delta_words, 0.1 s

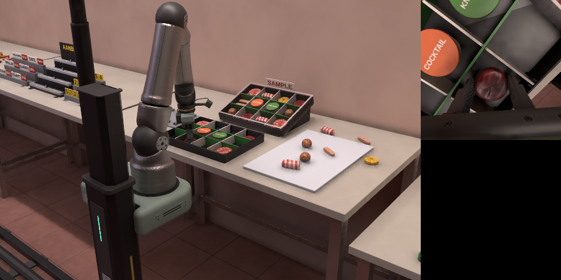R -98 735 1738, 7 100 0, 3 0 -100, 49. Base. Camera 762, -1 39 92, 100 3 0

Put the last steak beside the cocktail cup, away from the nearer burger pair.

R down 6 tipaway 0 close 1 B500500500
